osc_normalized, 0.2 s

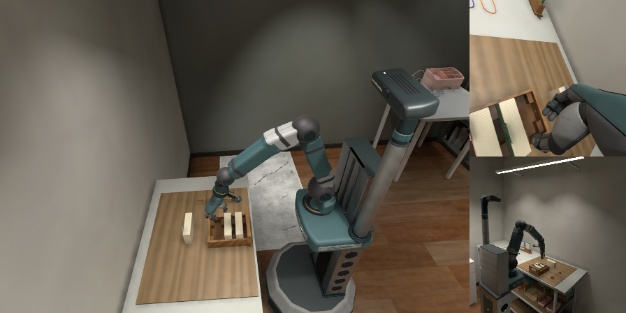R 514 14 162, -23 -25 -94, 88 35 -31, 36, tips 15 21 124, 21 72 125, 5 72 125. Base. Camera 443 769 1129, -2 -76 -64, -100 7 -5

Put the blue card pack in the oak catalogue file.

[0.074, -0.005, 0.018, -0.104, 0.032, 0.304, 0.23, 0.000, 0.000, 0.000, 0.000, 0.008, 0.000, 0.000, 0.006, 0.000, 0.000, 0.000, 0.000]
